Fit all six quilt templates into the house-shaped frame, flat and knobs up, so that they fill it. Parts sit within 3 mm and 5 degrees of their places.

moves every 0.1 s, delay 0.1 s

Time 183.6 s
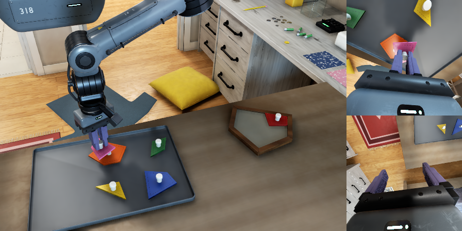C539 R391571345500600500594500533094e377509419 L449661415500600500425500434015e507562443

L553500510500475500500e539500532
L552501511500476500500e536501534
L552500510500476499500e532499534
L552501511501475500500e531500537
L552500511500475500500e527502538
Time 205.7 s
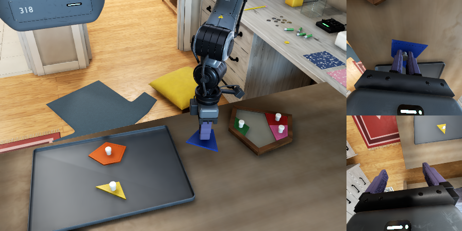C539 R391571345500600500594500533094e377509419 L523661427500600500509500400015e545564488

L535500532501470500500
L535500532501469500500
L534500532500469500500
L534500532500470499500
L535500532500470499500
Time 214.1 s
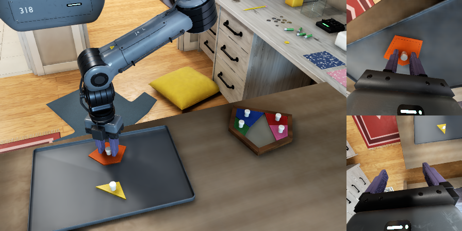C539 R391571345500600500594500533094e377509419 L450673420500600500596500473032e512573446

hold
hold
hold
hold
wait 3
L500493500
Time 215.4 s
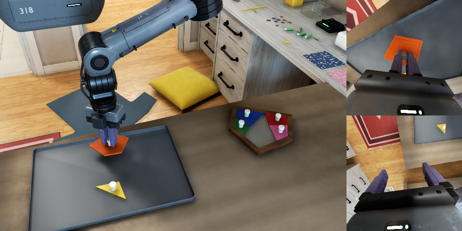C539 R391571345500600500594500533094e377509419 L453663421500600499594500466016e514566447

L545495508501526500500e530489528
L552498508500530500500e533489534
L554500509500532500500e532490537
L554500508500532500500
L555500508500532499500
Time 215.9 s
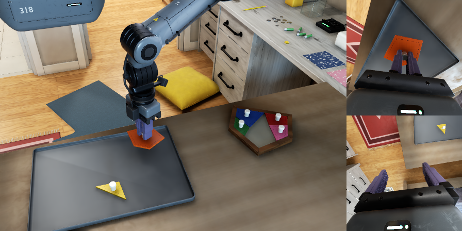C539 R391570345500600500594500533094e377509419 L480660425499600500563501422016e531560464

L554500509499532499500
L554500509500532500500
L555500509500532500500e514494534
L555500508500532499500e512496532
L554500509500533499500e512505533
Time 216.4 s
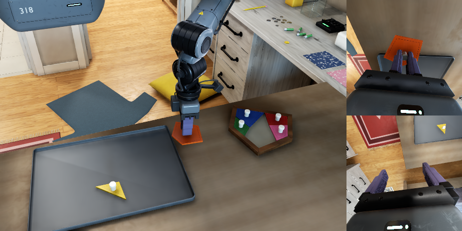C539 R391571345500600500594500533094e377509419 L511661430500600500507500400016e543557485

L554500509500533500500
L554500509500532500500
L554500509500532499500
L554500509500532499500e504505518
L554500508500532500500
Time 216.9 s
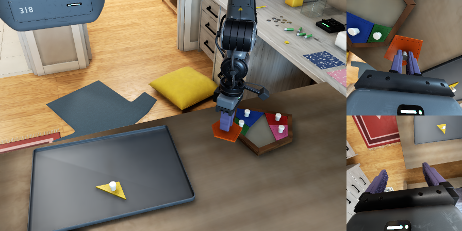C539 R391571345500600500594500533094e377509419 L541661435500600500447500415016e547559500

L552500508500531500500
L546500507499527499500
L536503506499522499500e500505501
L522508504500514500500e500507498
L510512501500507500500
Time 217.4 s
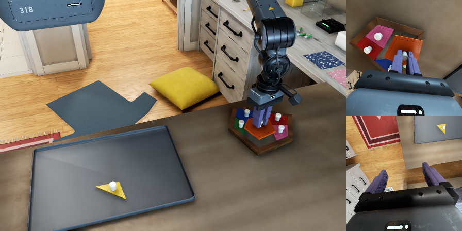C539 R391571345500600500594500533094e377509419 L566662439500600500413500451016e548561504

L503514500
L500515500
L500511500
L500506500
L500503500
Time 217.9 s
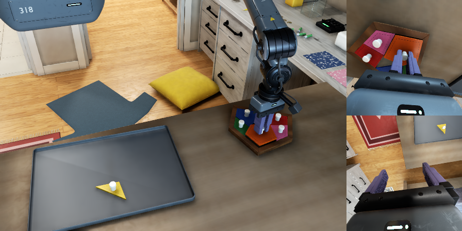C539 R391571345500600500594500533094e377509419 L567669439500600500411500454016e548564501

hold
L500500500
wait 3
L500501500500501500500
L500502500
L500503500
L500503500
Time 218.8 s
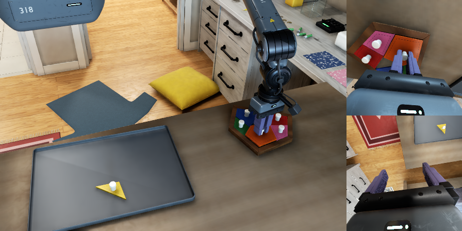C539 R391571345500600500594500533094e377509419 L567670439500600500411500455016e548565501

L500503500
L500502499
L500502498
hold
L500500499
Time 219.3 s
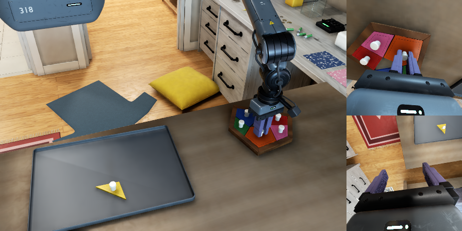C539 R391571345500600500594500533094e377509419 L567671439500600500411500455016e548565500

hold
hold
L500500499500500500516
hold
hold
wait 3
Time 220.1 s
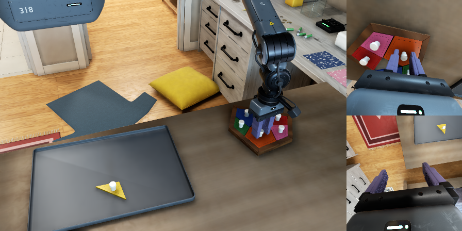C539 R391571345500600500594500533094e377509419 L567671438500600500411500455032e548565500

L500498501
L500494501
L500488500
L499482499
L493482497500499500500
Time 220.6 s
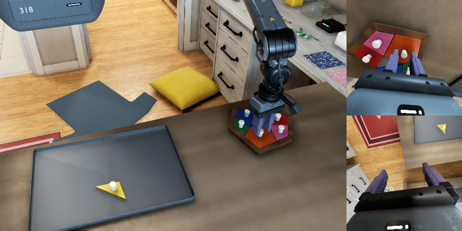C539 R391571345500600500594500533094e377509419 L567667439500600500411500455032e548564501

L484487492500498500500
L472493487500497500500
L462497482500495500500
L457500480500494500500e496496482
L454501478500495500500
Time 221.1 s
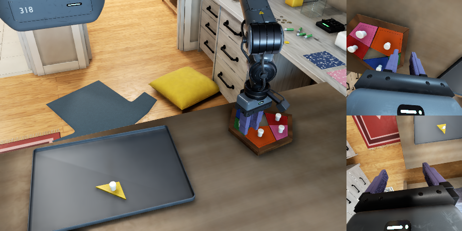C539 R391571345500600500594500533094e377509419 L553662432500600500414500449032e548562500

L453500478500495501500
L453500478501494501500
L453500478501494500500
L453500478500494500500
L453500479500494500500e487501470
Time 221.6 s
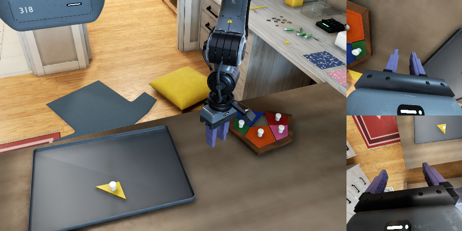C539 R391571345500600500594500533094e377509419 L527662420500600500420501440032e543562485

L453500478500494500500e485499468
L453500477500494501500e482500467
L453500478500495501500
L453500479500495500500
L453500478500494500500
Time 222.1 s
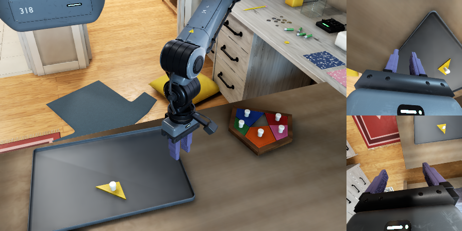C539 R391571345500600500594500533094e377509419 L498662406500600500428500430032e531563464

L453500477500494500500
L453500478500494500500
L453500478499494500500e467501471
L453500478499494500500e463495471
L457500480500495500500e463496474
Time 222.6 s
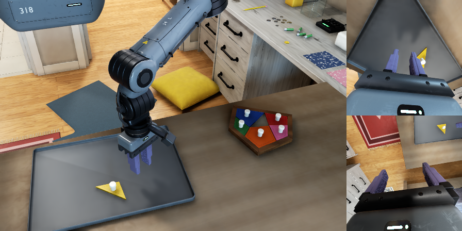C539 R391571345500600500594500533094e377509419 L474662395500600500436500423032e518565450

L463501483500496500500e468499479
L472504487500497500500e474504485
L483507492500498500500
L492509496
L498507499
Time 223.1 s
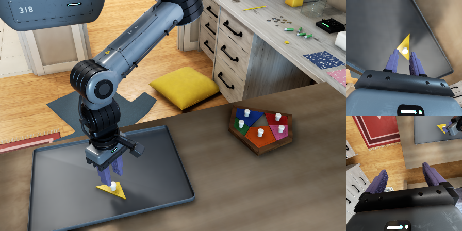C539 R391571345500600500594500533094e377509419 L458665388500600501441501419032e502566439

L500504500
L501502500
hold
hold
L500503500
L500507500
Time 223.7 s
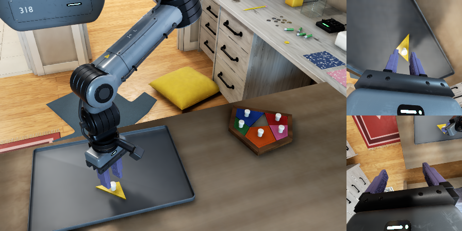C539 R391571345500600500594500533094e377509419 L458666388500600500441500419032e501567439

L500512500
L500515500
L500512500
L500508500
hold
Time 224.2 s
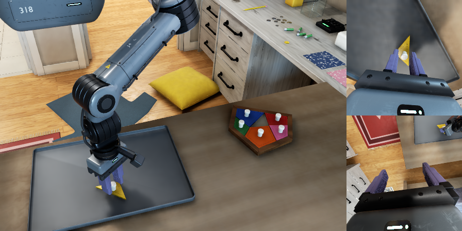C539 R391571345500600500594500533094e377509419 L458673388500600500441500419032e500571439

L500501500
L500500500500500500468
hold
hold
hold
hold
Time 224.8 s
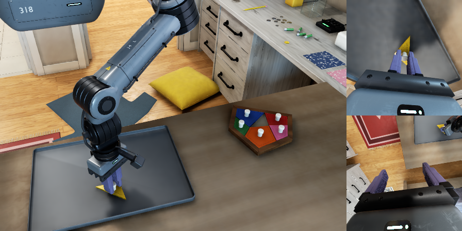C539 R391571345500600500594500533094e377509419 L458673388500600500441501419017e499572439

hold
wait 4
L500494500
L501487500
L503478501500501500500
L506473504500503501500
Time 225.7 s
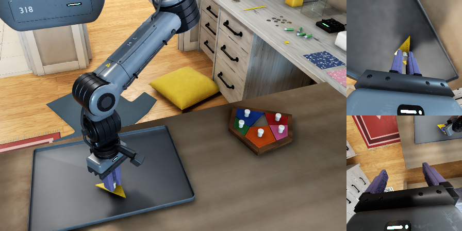C539 R391571345500600500594500533094e377509419 L458671388500600500441500419015e500570439

L516477509500507500500
L526487516500512500500
L535494522500516500500e532487521
L542498525500519500500e534486525
L545500526501521500500e534490528
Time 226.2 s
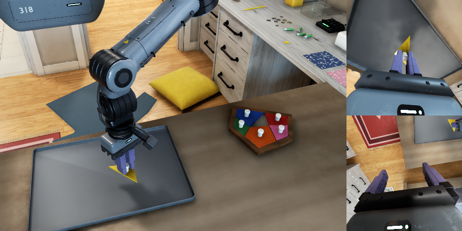C539 R391571345500600500594500533094e377509419 L469661395500600499428500431015e513562446

L545500526501521500500e534494531
L544501527500521500500e530493532
L544500527500521500500
L545500528501521500500
L545499526500521500500
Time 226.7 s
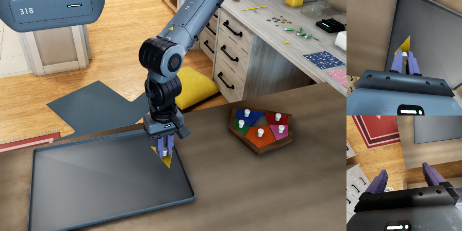C539 R391571345500600500594500533094e376509419 L494661409500600500406500465015e531557464

L545500526500521500500
L544500527500521500500
L545501527500521500500e518503539
L545500527500521499500e516505539
L545500527500521499500e513510538
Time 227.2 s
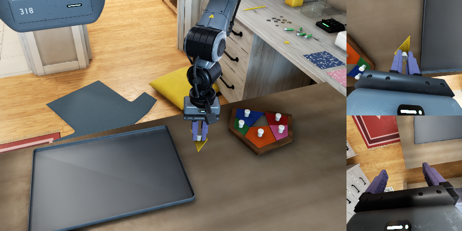C539 R391571345500600500594500533094e376509419 L520661424499600500400500506015e543556485

L545500526501521500500e511509537
L545501527501521500500e508505535
L545500526500521500500e505501531
L544500527500521500500e504506530
L544499526500521499500e503509529
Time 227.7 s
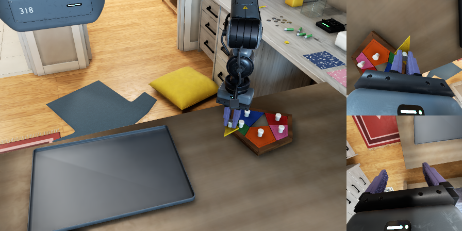C539 R391571345500600500594500533094e377509419 L545661439500600500410499545015e548560505

L544500526500521499500e502506526
L542500525500520500500
L535502521500516500500
L526505515500512500500
L515509509500508499500
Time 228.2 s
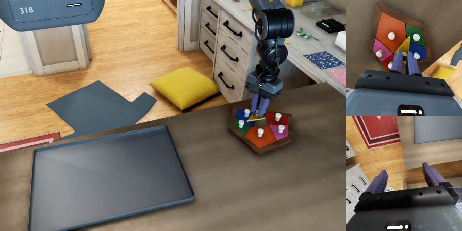C539 R391571345500600500594500533094e377509419 L568661453500600500433500574015e549563518

L506512504
L501514501
L500513499500500500500
L500510499
L500506500
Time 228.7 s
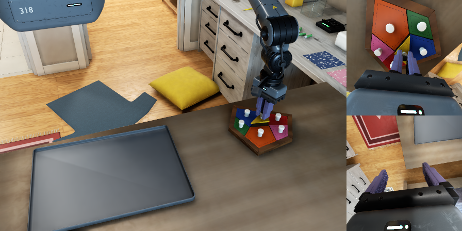C539 R391571345500600500594500533094e377509419 L572668455500600500438500579015e549564517

L500503500
hold
hold
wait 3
L500501500500501500500
L500503500
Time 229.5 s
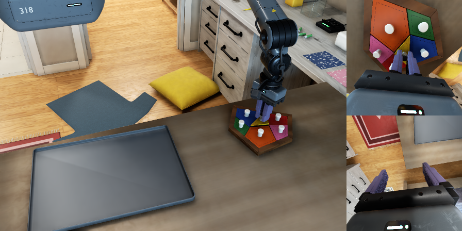C539 R391571345500600500594500533094e377509419 L572669456500600500438500579015e549565516

L500504500
L500503500
L500503500
hold
L500502500
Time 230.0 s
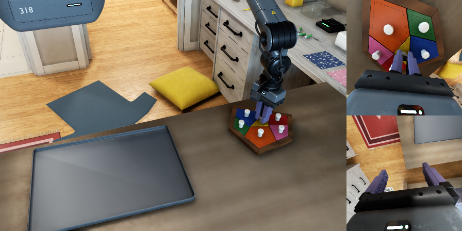C539 R391571345500600500594500533094e377509419 L572671455500600500439500579015e549565516

hold
hold
L500500500500500500517
hold
hold
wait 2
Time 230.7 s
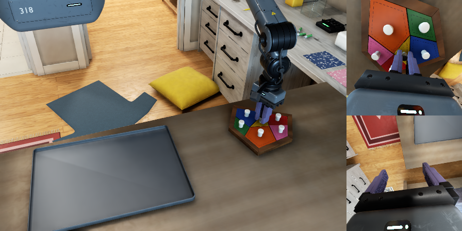C539 R391571345500600500594500533094e377509419 L572672455500600500439500579018e549565515

hold
L500499500
L500495500
L500488500
L500477500
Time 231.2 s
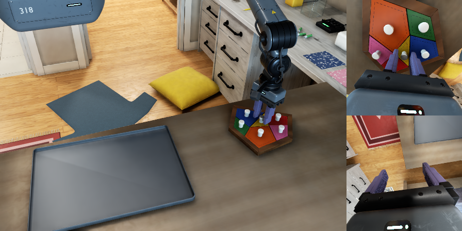C539 R391571345500600500594500533094e377509419 L572670455500600500439500579032e549565516

L502468501
L508463505
L513461509500500500540
L520461514501500500540
L526463517501500501540
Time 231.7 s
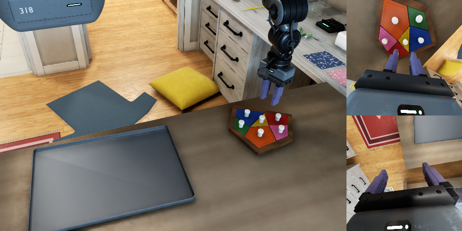C539 R391571345500600500594500533094e377509419 L576651458500600499439501579032e549563523

L527471517500500501540e498490505
L524481516500500500540e498485502
L517490511501500499540
L511497507501500500532
hold
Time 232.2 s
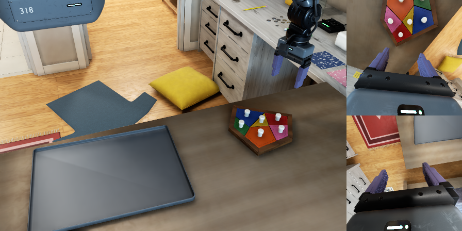C539 R391571345500600500594500533094e377509419 L588639466500600500439500579084e548558525

L501500501
hold
hold
hold
hold
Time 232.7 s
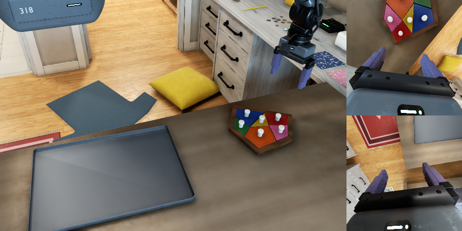C539 R391571345500600500594500533094e377509419 L589639467500600500439500579094e548558525

hold
hold
hold
hold
hold
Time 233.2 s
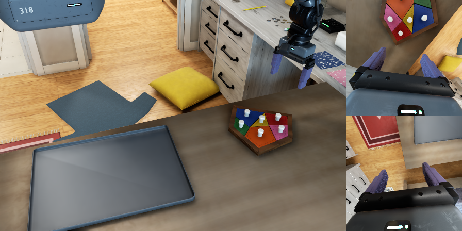C539 R391571345500600500594500533094e377509419 L589639467500600500439500579094e548558525

done
